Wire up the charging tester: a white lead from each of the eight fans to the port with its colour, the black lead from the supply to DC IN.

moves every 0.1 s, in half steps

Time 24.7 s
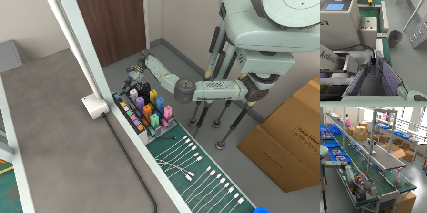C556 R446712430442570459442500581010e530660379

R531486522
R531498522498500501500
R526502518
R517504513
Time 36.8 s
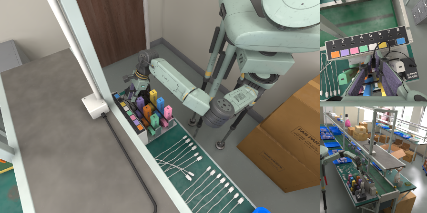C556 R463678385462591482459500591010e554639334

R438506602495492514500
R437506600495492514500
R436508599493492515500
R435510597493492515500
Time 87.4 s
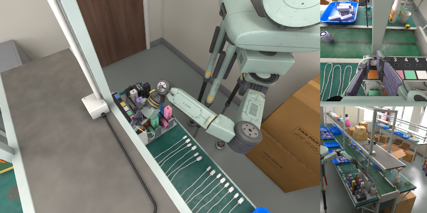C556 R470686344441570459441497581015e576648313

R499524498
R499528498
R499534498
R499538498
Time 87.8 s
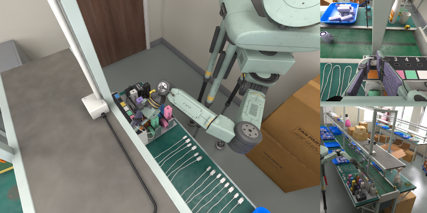C556 R470687344440569459441497581015e576649312

hold
R499530498
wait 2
R499516498
R499502498
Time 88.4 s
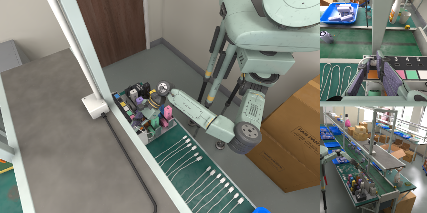C556 R470687344440568459441497581015e576649312

R499500498
hold
R500498500
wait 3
R500502500
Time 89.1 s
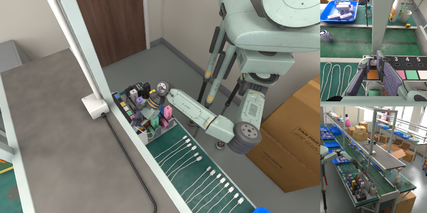C556 R470687344441570459441497581015e576649313

R498504501500500500510
R498504501500500500509
hold
hold
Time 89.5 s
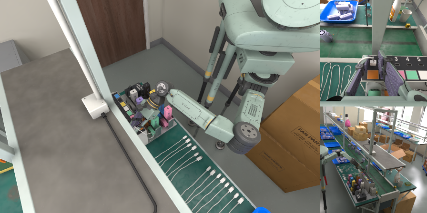C556 R469688344441570459441497581024e576649313

hold
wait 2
R510488507
R523472515
R534456520502500499500
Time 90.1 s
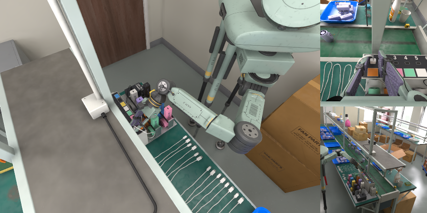C556 R471685346441570460441497581024e577648313

R540446518504500495492
R549436513506500491500
R558432507508500487500
R573440498511500482500
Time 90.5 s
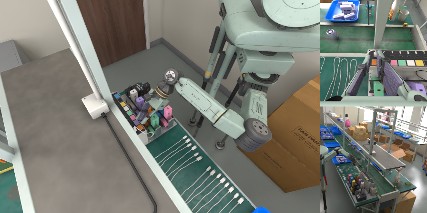C556 R482672348445574462441497581016e582641312

R585456495513500478500
R596486492515500477500
R599514497515500477500
R597544501515500477500
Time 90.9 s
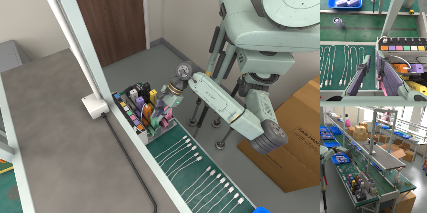C556 R500668348456585470441498581016e593639308

R595564508517500475500
R585576512517500475500e547526480
R581584515517500475500e549514486
R577588518517500475500
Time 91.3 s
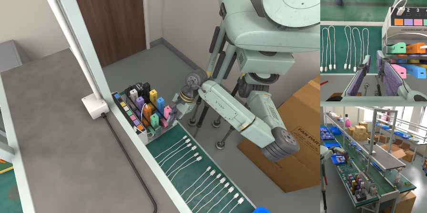C556 R518682350471594480441499581016e603644304

R576590519517500475500
R569590516515500477500
R566594516515500477500
R556594516515500479500
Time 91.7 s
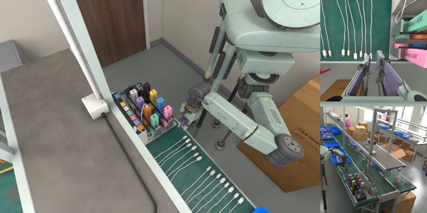C556 R533701353486599491441499581016e610653301

R548598515515500479500e517558490
R534592510511500482500e510554493
R524582505508500487500e505546496
R511550502504500492500e500530497
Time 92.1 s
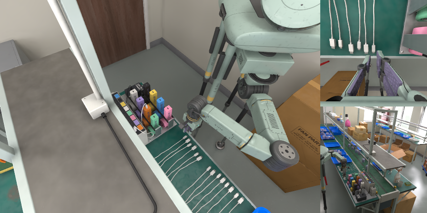C556 R541721355499600499441500581016e613664300

R503516500
hold
hold
R486510491
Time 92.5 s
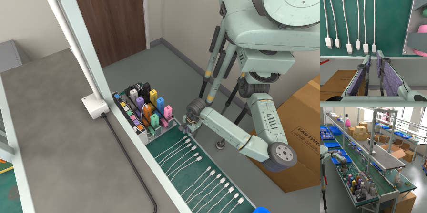C556 R541723355500600500441500581016e612665300

R471526481
R469536481500502500500
R477536485
R487530492
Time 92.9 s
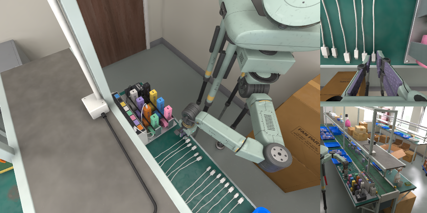C556 R536729352500600500442500581016e610668300

R495524496
R497516500
R498508501
R500504503
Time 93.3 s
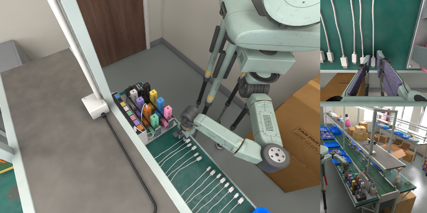C556 R535733352500600500442500581016e609670300

R500504503
hold
hold
hold
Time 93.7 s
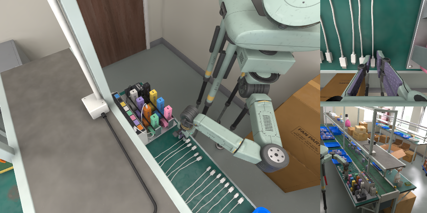C556 R535733352500600500442500581016e609670300

R500500500501500502484
hold
R500500500500500500500
hold
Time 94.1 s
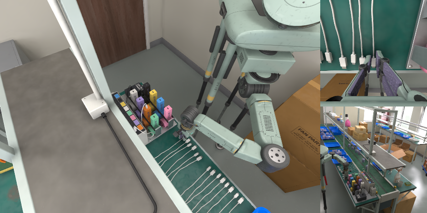C556 R535733352500600500442500581012e609670300

hold
hold
hold
hold
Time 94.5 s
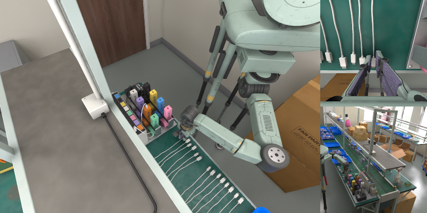C556 R535733352500600500442500581011e609670300

hold
hold
R500504500
R500506500
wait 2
R496460498498500504500
R494414495495500506500
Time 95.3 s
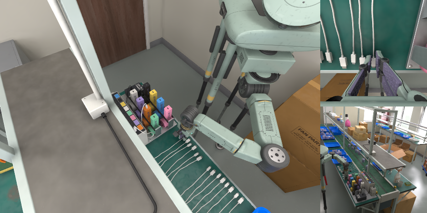C556 R535731352499600500442500581011e609669300

R487386489493500510500
R483386487491500511500e501444502
R475388483491500514500e498446504
R471388481489500515500e499446506
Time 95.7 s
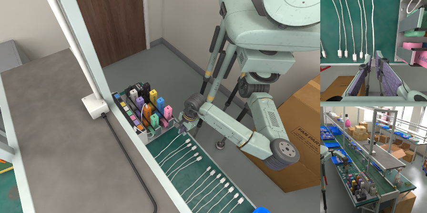C556 R531708349490599494442500581011e610657301

R469388478487500517500e496444508
R469392481487500517500
R465392483487498517500
R459394488487498517500
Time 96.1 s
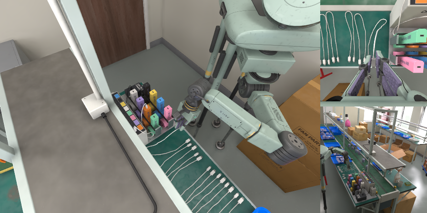C556 R525685346479597485442500581011e609646303

R450402499487500517500
R441412514487500517500
R430428534487500517500e440452529
R424448548487500517500e429460532
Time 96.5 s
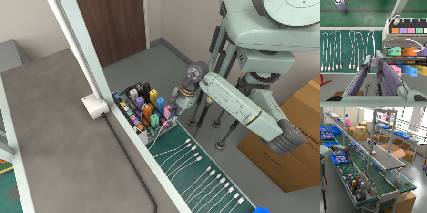C556 R513667348468592477441500581011e600634308

R420472561489500518500
R418486570489500518500
R418498575489500518500e409490545
R418504577489502518500e400512546
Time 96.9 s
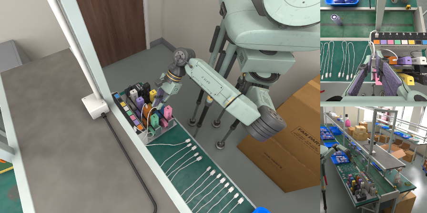C556 R496663362458585469441500581011e583628317

R419512579489502518500e405510553
R419518579487500517500
R420526573487500517500
R422538567490500517500
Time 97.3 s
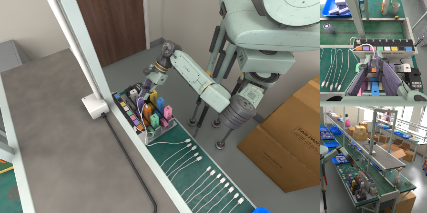C556 R479666378449577462441501581011e565628329

R430556556492502513500
R442568543494502509500
R457580529498502507500
R470580517498500504500
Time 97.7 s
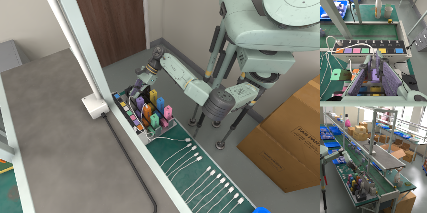C556 R467679388443571458441500581011e553633338

R486554508
hold
hold
hold
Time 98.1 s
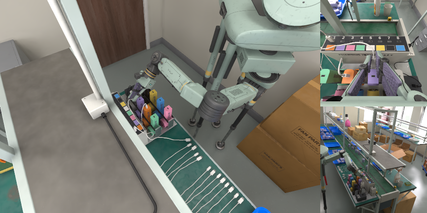C556 R465685389443570458441500581011e551636339

hold
hold
R500516500
R501528502
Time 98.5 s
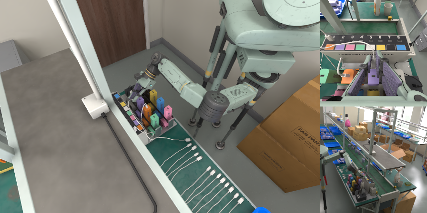C556 R465687388443571458441500581011e550636339

R508520507
R514500512
R519492513
R525490517
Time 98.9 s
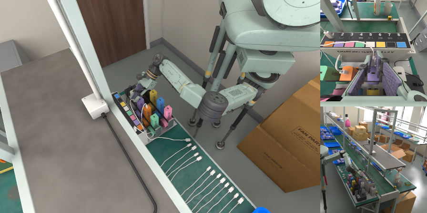C556 R467688390442569458441500581011e550637340

R523486515
R517480513
R514480512500500500500
R517486513
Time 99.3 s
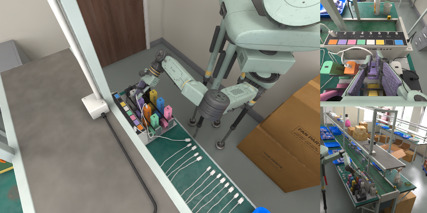C556 R471685393442570458441500581011e551635340

R514496509
R511504509
hold
hold
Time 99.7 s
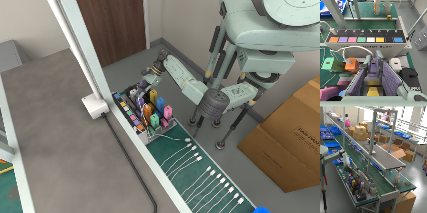C556 R472685394442570458441500581011e550635341

hold
R503504500504500502500
R503508500507500502500
R503510500
R500510500
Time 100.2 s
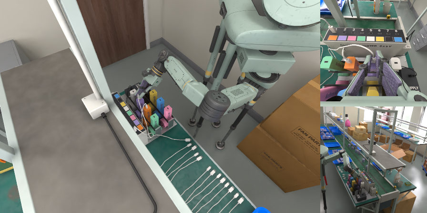C556 R473686394441570460441497581011e551636339

R500514500502500499500
R500516500
hold
hold
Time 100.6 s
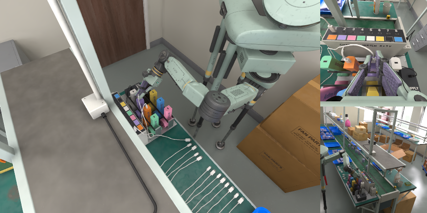C556 R473687394440570460441496581011e551636339

hold
R500502500
R500494500
R502490499
hold
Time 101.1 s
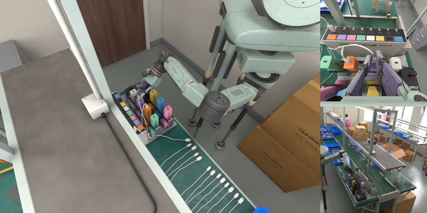C556 R473686394442571461441497581011e551636339

R503492500
R501500502
hold
hold
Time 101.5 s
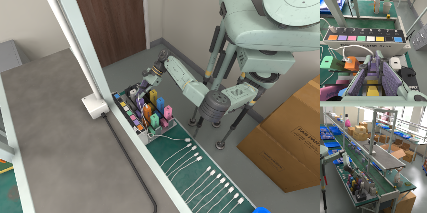C556 R473685394441571460441497581011e551635339

R500504500496500505500
R498506501494500509500
R498506501495500506500
R498502501
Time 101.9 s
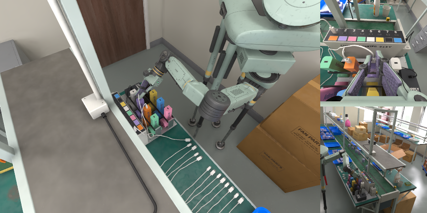C556 R473686394439567458441497581011e551635340

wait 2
R499504498
R498504497
R498508497
R498510497
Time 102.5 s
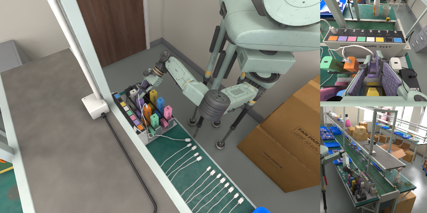C556 R473686394439567458441497581011e551635340

R498514497
R498516497
hold
hold
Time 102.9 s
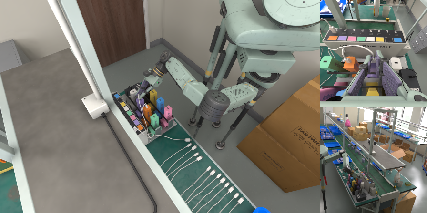C556 R473687394438566458441496581011e551636340

hold
R498502497
R496494495
R498492497
R498492497
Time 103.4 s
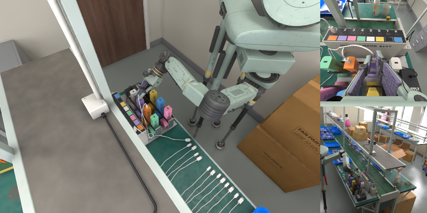C556 R473686394439568459441497581011e551636339

hold
hold
hold
hold
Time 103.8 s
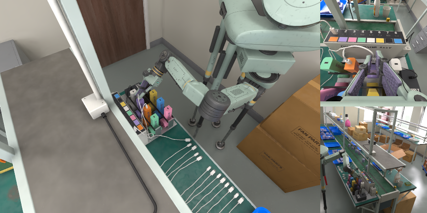C556 R473686394439567458441497581011e551635339

R501502502497498502500
R502506503
R502506503497498502500
hold
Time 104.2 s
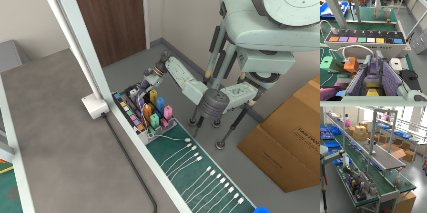C556 R473686394438565456440497580011e550635341

hold
R502502499502500499500
hold
hold
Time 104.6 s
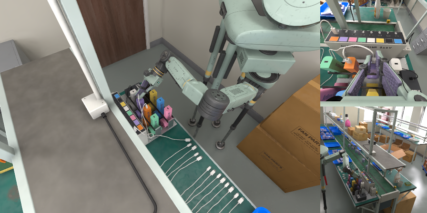C556 R473686394438565456440497580011e550635340

R501504502
R504504502
R504508502
R504510502
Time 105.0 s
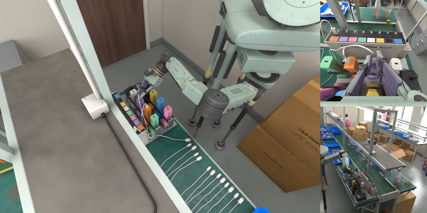C556 R473686394437564456440497580011e550635341

R501514502
R501516502
hold
hold
hold
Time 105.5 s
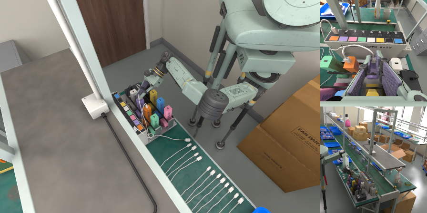C556 R473687394437564455440497580011e550635341

R504502502
R504494502
R502492503
hold
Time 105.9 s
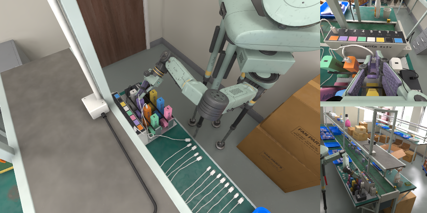C556 R473687394438565456440497580011e550635341

hold
R502494503
R501498502500502500500
hold
hold
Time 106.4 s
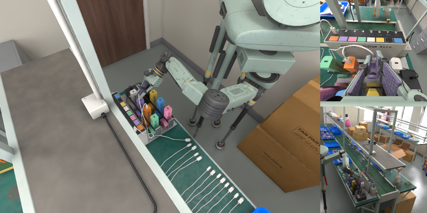C556 R473687394438565456441497580011e550635340

R500500500
hold
R499504498
R499508498
R499510498
R499514498
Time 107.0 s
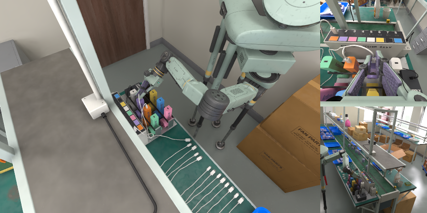C556 R473687394437565456441497581011e550635340

hold
hold
hold
R498502497
R496494498
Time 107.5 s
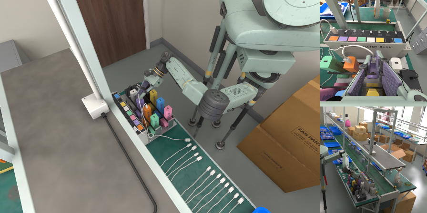C556 R473687395437565456441497581011e550635340

R496492498
hold
R498492497
hold
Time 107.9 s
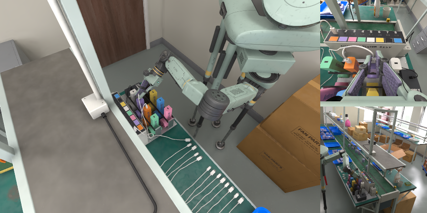C556 R473686394438566457441497581011e550635340

hold
hold
R501500502498500501500
R502500503
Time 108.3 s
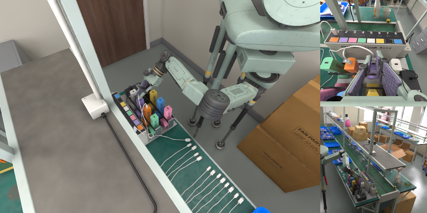C556 R473686394438565456441497581011e551635340

R502502503498500501500
hold
hold
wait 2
R503502500
